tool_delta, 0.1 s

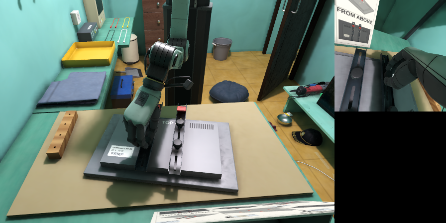R -70 491 476, 0 100 0, -59 0 -81, 22, tips 20 35 148, 31 76 150, 8 76 150, -13 48 80. Base. Camera 595, -1 62 78, 100 1 0

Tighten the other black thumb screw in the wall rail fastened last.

R500500500500500504499t500498500i500495500m500501500r500500501 B500500500
